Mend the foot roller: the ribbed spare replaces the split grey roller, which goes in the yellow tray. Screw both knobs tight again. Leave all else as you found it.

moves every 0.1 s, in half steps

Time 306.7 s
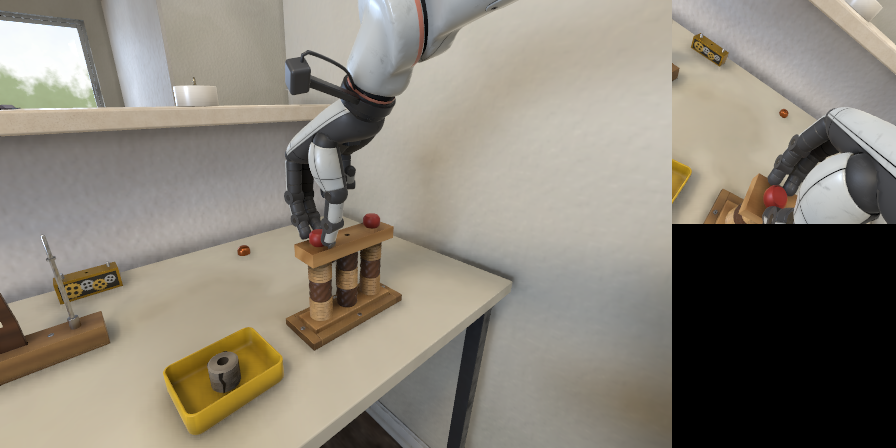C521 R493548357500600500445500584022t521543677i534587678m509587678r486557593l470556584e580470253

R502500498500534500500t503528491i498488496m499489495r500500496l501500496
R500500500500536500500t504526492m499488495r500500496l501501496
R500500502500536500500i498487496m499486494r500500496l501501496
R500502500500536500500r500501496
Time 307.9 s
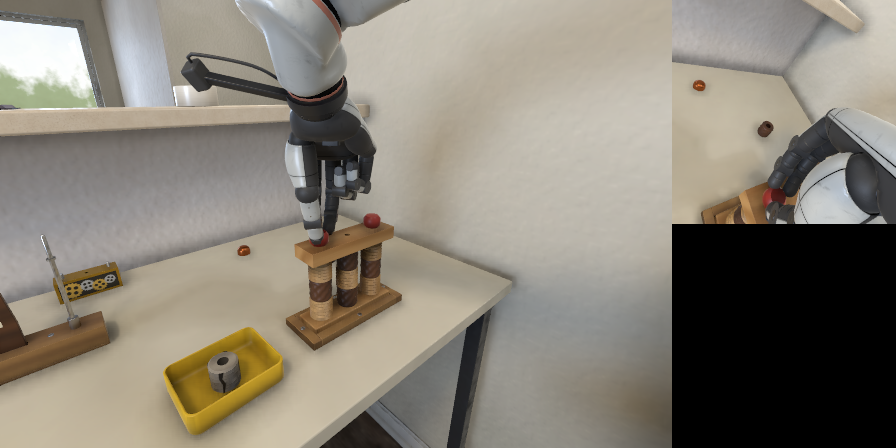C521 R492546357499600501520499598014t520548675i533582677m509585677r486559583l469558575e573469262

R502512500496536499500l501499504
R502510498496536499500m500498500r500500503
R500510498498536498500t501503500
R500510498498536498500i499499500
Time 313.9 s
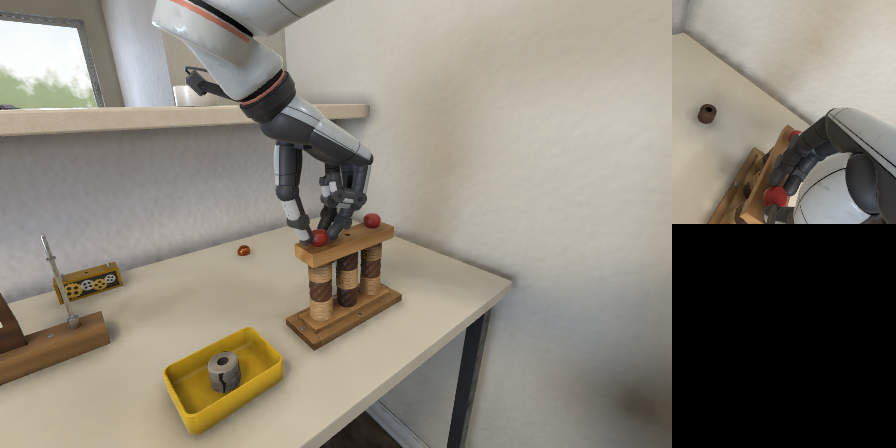C521 R492547357500600501578500563020t521545676i534586677m509586677r486558588l470556580e555471274

hold
Rt501504499m500498500
R500504498t500502500i500499500m500499500
R502502498t500499500i500501500m500501500
Ri500501500
R502502498500486500500t500498500i500502500m500502500
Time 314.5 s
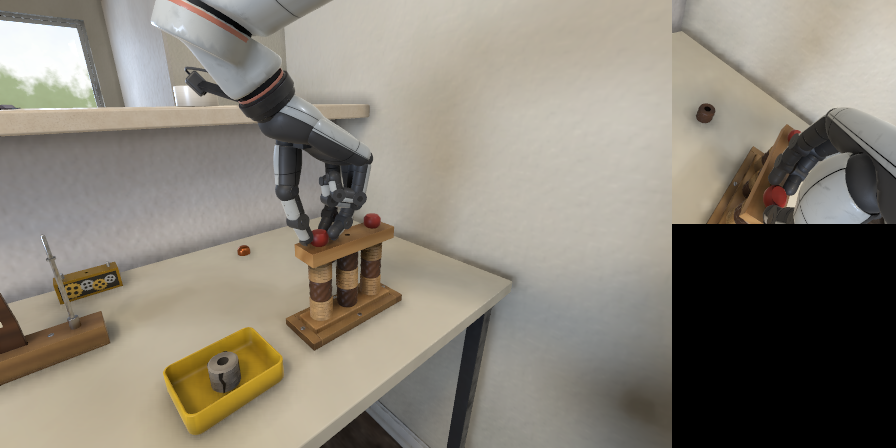C521 R493547357500600501578499563022t521544676i534587678m509587677r486558588l470556580e555471275

R502502498500468500500t500497500i500502500m500503500
R502500498500448500500t500496500i500504500m500504500
R502502500500438500500i500504500m500504500
R502500500500444502500r500500501l500500501
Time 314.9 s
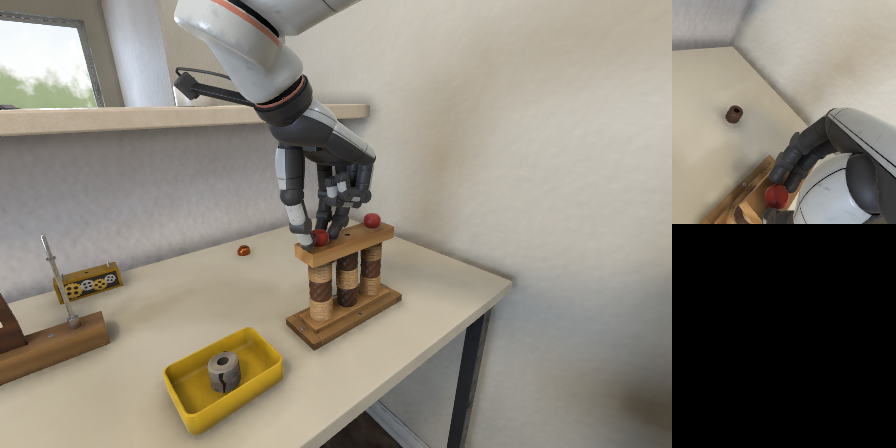C521 R492548357501600500551499586031t521539677i534592678m509591677r486558588l470556580e564469269

R502498500500460502500m500502500r500500503l500500502
R502498500500478502500l500500502
Ri500501500r500500503l500500502
Rr500499502l500500502
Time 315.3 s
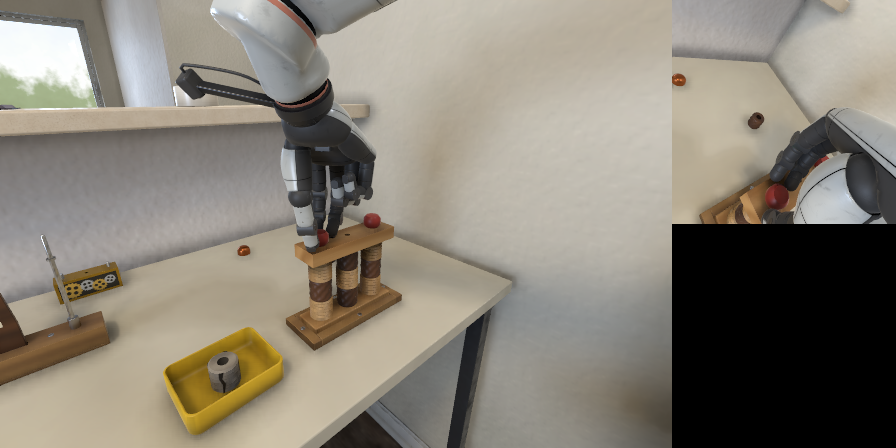C521 R492548357500600500534500594033t521539676i534593678m509593677r486558591l469556582e569469265

Rr500499502
Rt500503500i499498500m500498500l501499502
Rt500505500i499496500m500496500
R502498500500502500500
R502500500500504500500t500504500i500496500m500496500
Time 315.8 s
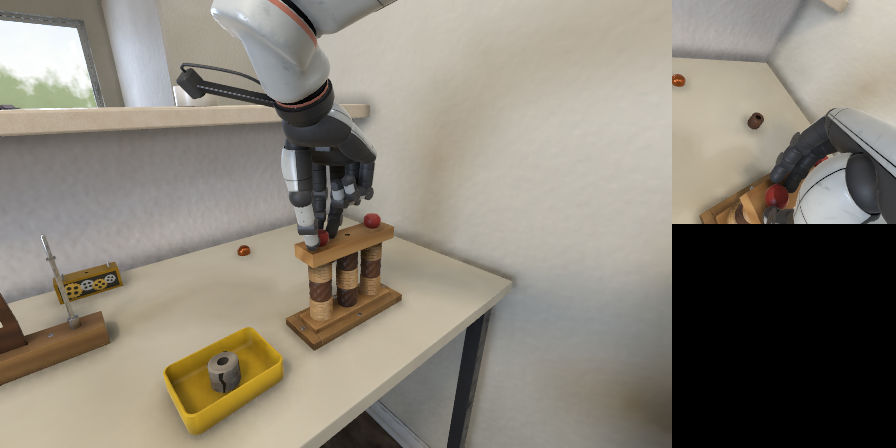C521 R492548357500600500534500594026t521543677i533591678m509590677r486557593l470555585e569469265

Rt500499500i500496500m500496500
R502500500500502500500i500496500
R502500500500502500500i500496500m500501500
R500500498500504500500t501510498i500497499m500497499r500500499l500500499
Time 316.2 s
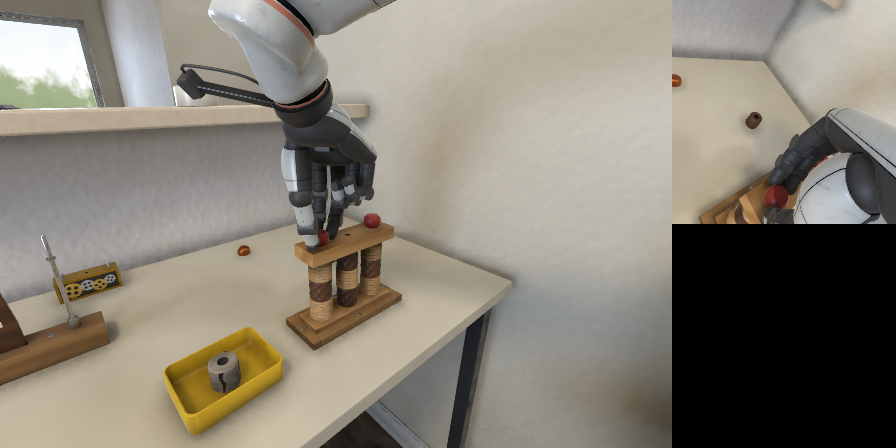C521 R493548357500600500536500593024t521542677i534587678m509588678r486557593l470555585e569469265

Rt502520495i499493497m499493497r500500496l500500496
R502500500500502500500t502520495i498492497m499491497l501501496
R502500500500502500500t502516495r500500496l501501496
R502498500500502500500t502517495r500500496l501501496
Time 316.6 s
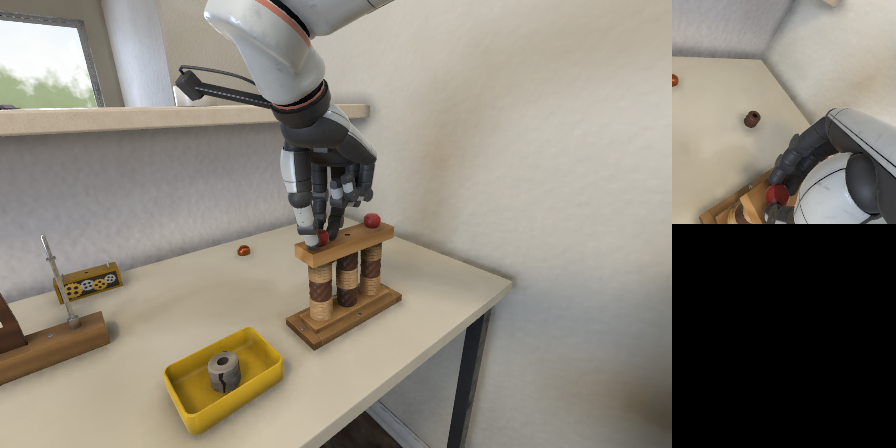C521 R492548357500600500538500592020t521546676i533587678m508587677r486557589l470556580e568469266

R502498500500502500500r500500496
Rr499501496l500501497
Rt501516495i499491497r499501496l500501497
Rr500501496l500501497
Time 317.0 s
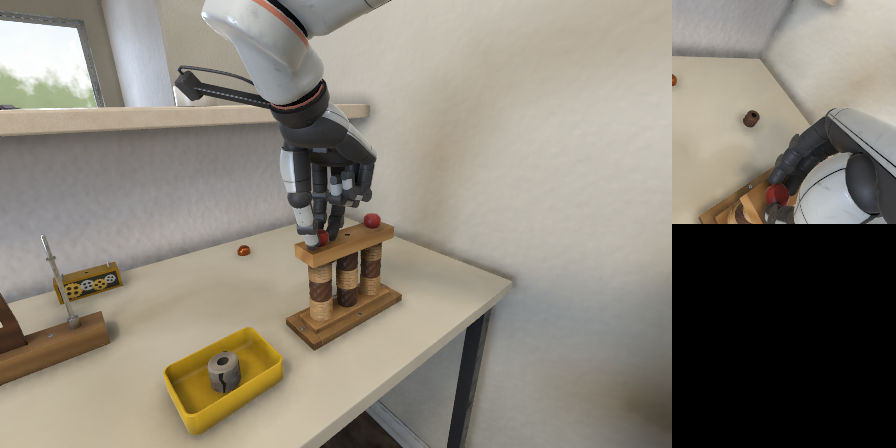C521 R492548357501600500539500592020t521546676i533587678m508587677r486557584l470558576e568469266

hold
Rr500501497l500501497
R502498502500502502500
Rr499502498l500501498
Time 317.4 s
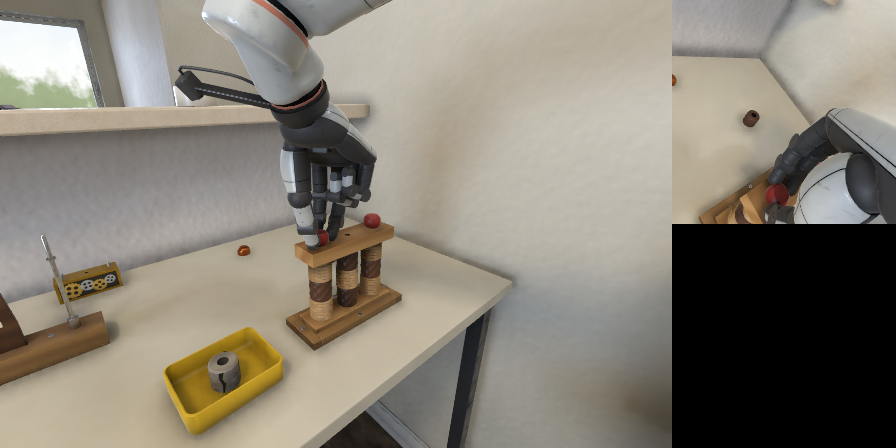C521 R493548357500600500540500592020t521546676i534587677m508586677r486558580l469559573e568469266

hold
Rt502519494i498491497m500492496r499502499
R500498500500502500500t502522493i498489497m500491496r500502499
Rt502524492i498488496m500490495
R502498500500508500500
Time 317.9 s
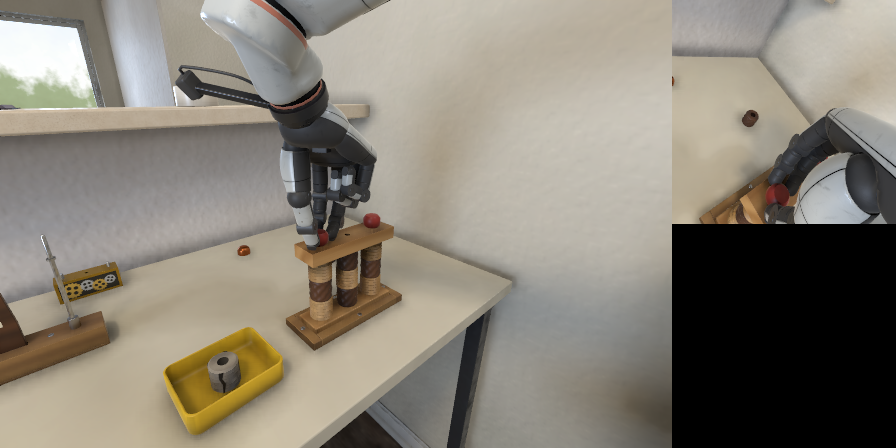C521 R492548357500600500541500591019t521546676i534586678m508586677r486561579l469559572e567469266

R502498500500516500500m500489496
R500498500500518500500
R502498500500518500500
R502498500500518500500
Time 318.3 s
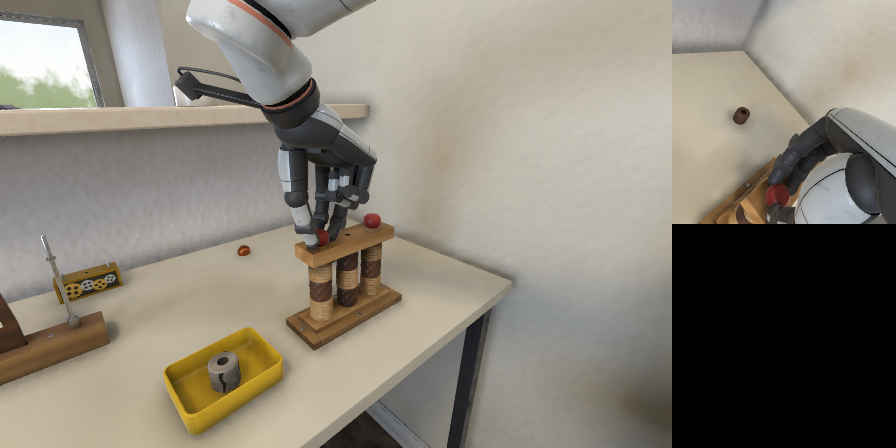C521 R492548357500600500552500585019t518546676i534586677m509587677r486561579l469559572e564469268

R502498500500518500500
R502498500500518500500t507523493m500488495
R502498500500518500500
R502498500498514498500
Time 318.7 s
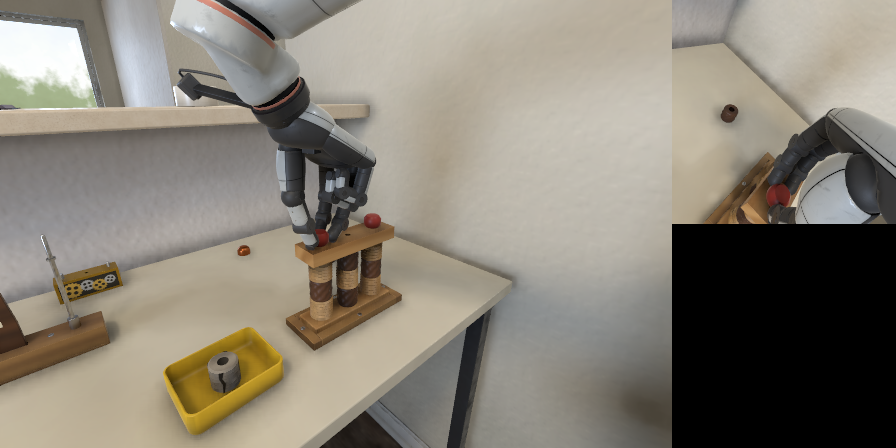C521 R492548357500600501563500578018t516547675i534585677m509587678r486561579l469559572e561470271

R504498499498510498500t510523493m499487494
R502498500500498502500
hold
hold
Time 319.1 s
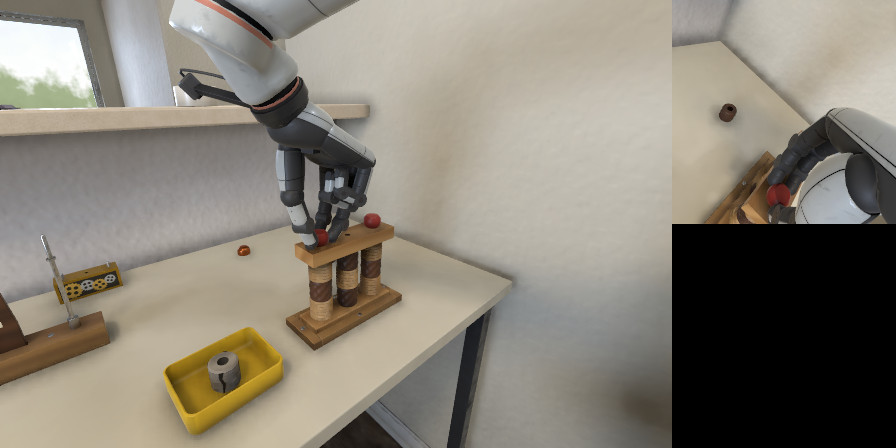C521 R492548357499600500563500577018t517547675i535585677m509587677r486561579l469559572e561470271

Rt511523493
hold
Rt508516495i498492497m500491496
Rt502505499i499498499m500497499
R502496500t499500500i500501500m500501500
Rt500499500i500501500m500501500
R502494500t500498500i500502500m500502500
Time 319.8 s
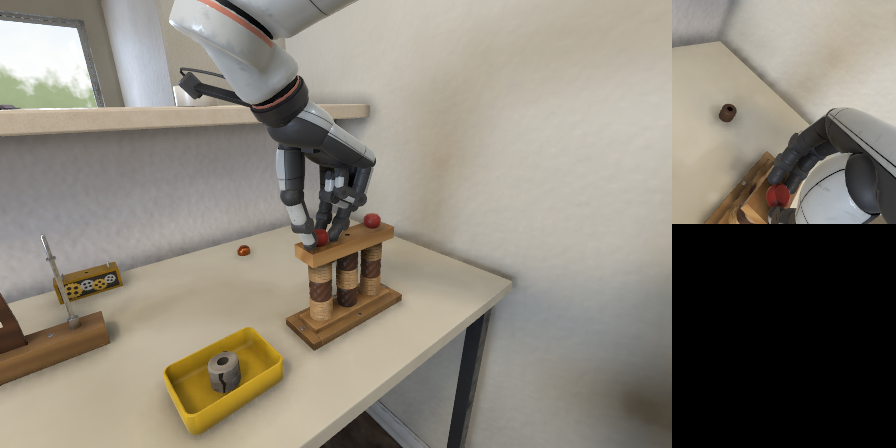C521 R492548357499600500564500577022t516545676i535587677m509589678r486561579l469559572e561470271

R502484500t501498500i500502500m500502500
R504470498t502494500i500506500m500506499r500499502l500499502
R507454491t503488500i499512500m500511499r500498506l501498505
R516444480500500498500t503484501i499517501m500515500r500497510l501497508
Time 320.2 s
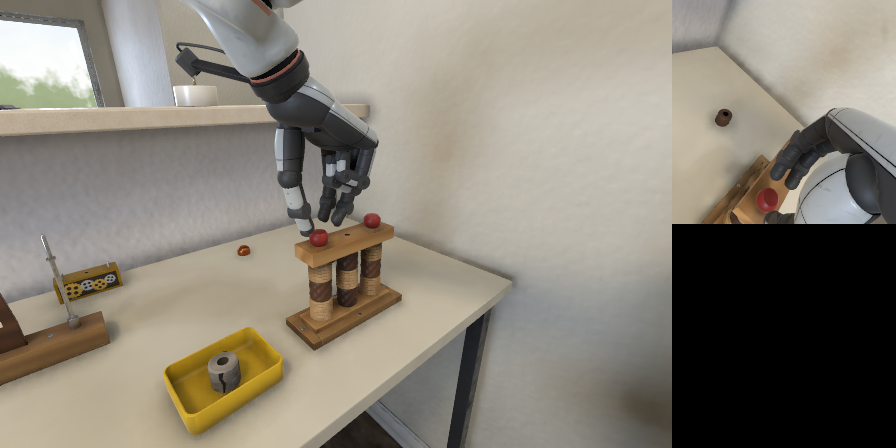C521 R493540356499600501564500577041t519536676i534597677m509598677r486559583l469557575e562470270

R533444459t503482501i499518501m500517501l500499506
R547446444t502483501i500517501m500516501r500499503l500499503
R554454435t501489500i500511500r500500503l501500502
R551464439r500500503l501500502
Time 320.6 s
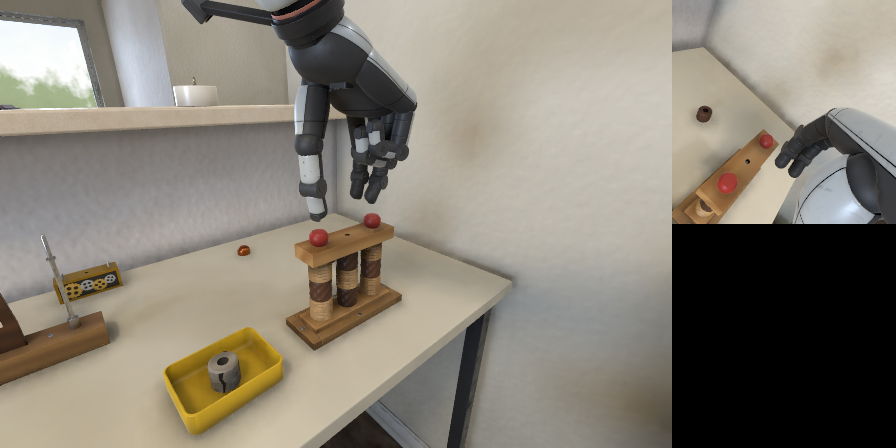C521 R503530344499600501564499577078t521517677i534616678m509616678r486557590l469556581e573469262

R540474450l501500502
R530482466r500500503l500500503
R516492484
R505498495
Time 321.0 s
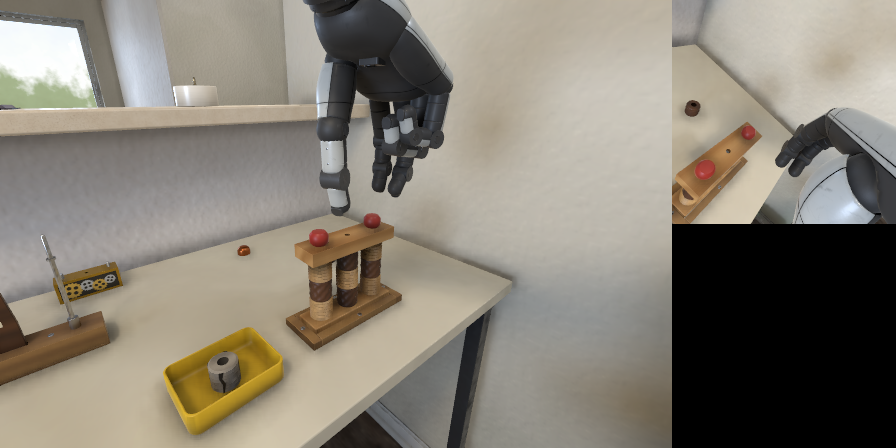C521 R508526338500600501564499577079t521516677i534617678m509617678r486557593l469556584e581470258

Rl501499501
R500500500
hold
hold
R500500502
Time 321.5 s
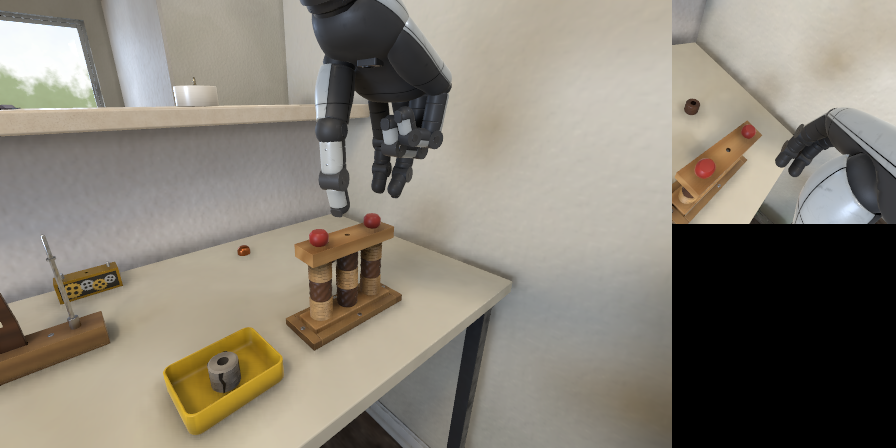C521 R508526338500600500564500577079t521516677i534617678m509617678r486557594l470555585e581470258

hold
hold
hold
hold
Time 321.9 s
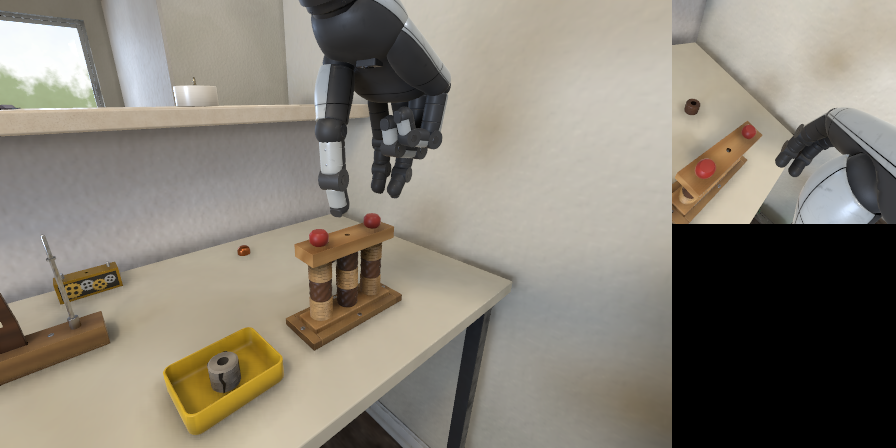C521 R508526338500600500564500577079t521516677i534617678m509617678r486557594l470555585e580470258

hold
hold
hold
hold
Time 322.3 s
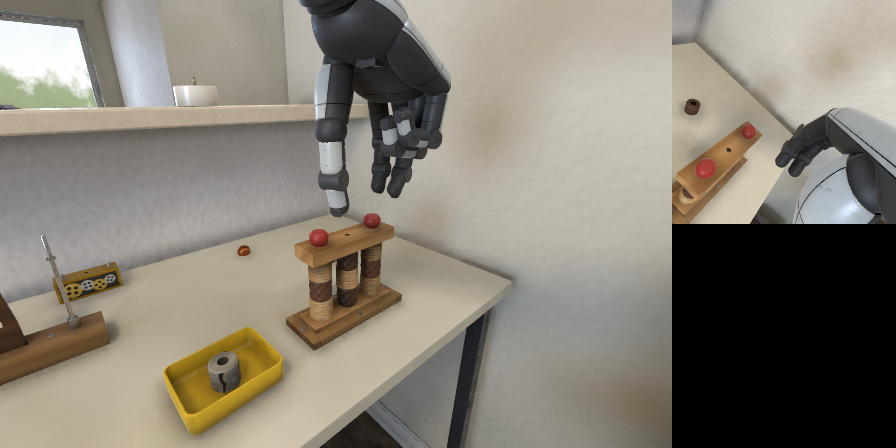C521 R508526338500600500564500577079t521516677i534617678m509617678r486557594l470555585e580470258

done
